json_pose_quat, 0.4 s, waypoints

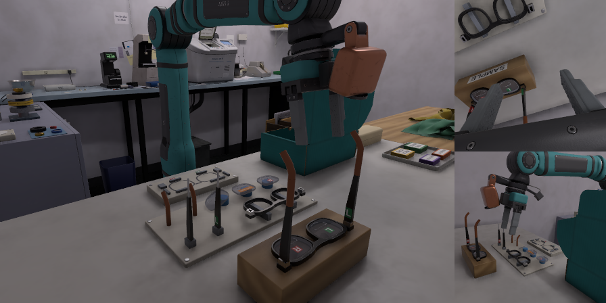R 636 91 171, 22 5 -97, -8 100 3, 76. Camera 1012 -263 304, -86 40 -32, 43 91 0
{"arm": {"position": [0.636, 0.091, 0.171], "rotation": [0.111, -0.037, 0.993, 0.019], "gripper": 0.076}}

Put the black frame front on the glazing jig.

{"arm": {"position": [0.588, 0.042, 0.094], "rotation": [0.273, -0.090, 0.957, 0.032], "gripper": 0.032}}
